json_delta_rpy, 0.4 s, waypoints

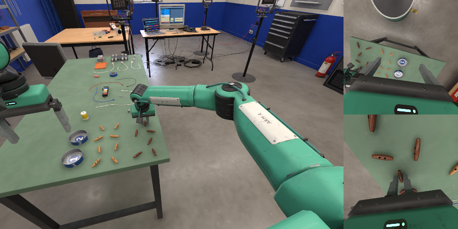R 778 -100 17, 25 -4 -97, 17 99 1, 16. L 521 198 281, 0 0 -100, 0 100 0, 110. Camera 137 -27 573, 74 -26 -63, -33 -94 0

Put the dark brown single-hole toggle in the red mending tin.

{"right": {"position": {"x": 0.0, "y": 0.4, "z": 4.9}, "rotation": {"roll": 0.1, "pitch": -0.3, "yaw": 0.3}, "grip": 0.00}, "left": {"position": {"x": 0.2, "y": 0.1, "z": -0.2}}}
